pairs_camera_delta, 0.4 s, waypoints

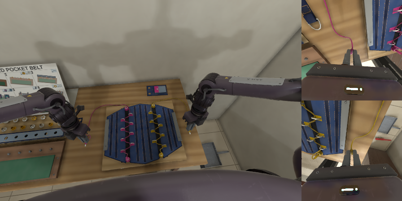R 205 144 711, -10 74 67, 91 -21 36, 8. L -329 198 676, 11 72 69, 96 11 -26, 8. Base. Camera 1591, 0 -57 -82

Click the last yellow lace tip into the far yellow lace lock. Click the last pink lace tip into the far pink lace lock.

R: position x=-60 y=-82 z=+36 rotation rx=+19.4 ry=-16.9 rz=-1.4 grip=-8 | L: position x=+49 y=-92 z=+44 rotation rx=+21.2 ry=+12.8 rz=+2.7 grip=-8 | base forward=+0 left=+0 turn_left=+0.0
